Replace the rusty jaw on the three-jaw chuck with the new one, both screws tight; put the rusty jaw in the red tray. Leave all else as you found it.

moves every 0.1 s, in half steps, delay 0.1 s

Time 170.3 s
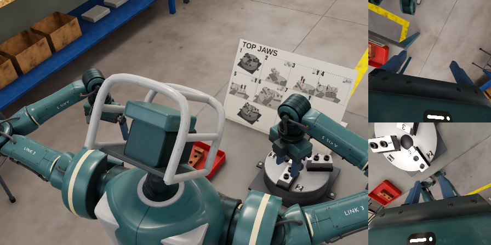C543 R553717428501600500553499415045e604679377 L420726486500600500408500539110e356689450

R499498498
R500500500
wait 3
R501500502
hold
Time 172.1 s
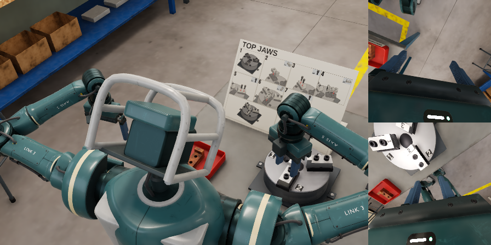C543 R552716428501600499553499415045e604679378 L420726486500600500408500539110e356689450

done
